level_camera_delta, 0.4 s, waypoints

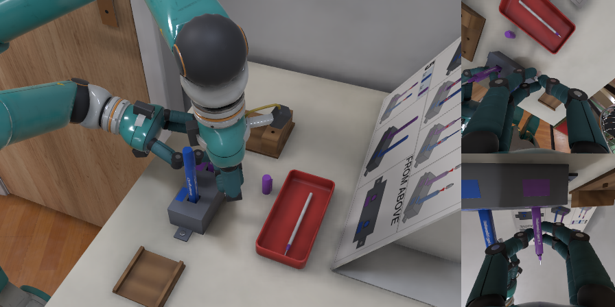R -52 557 543, 93 25 -27, 28 0 96, 8, tips 0 -13 145, 12 12 146, -12 11 146. L -15 507 426, 6 99 9, 15 8 -99, 0, tips 0 9 145, 12 -10 147, -12 -1 143. Camera 638, -2 72 69, 100 3 0

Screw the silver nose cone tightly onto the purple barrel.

R504500500500500500492t500515493i500490496m500487494 L500465508500411499500t500492497i500514494m500502499
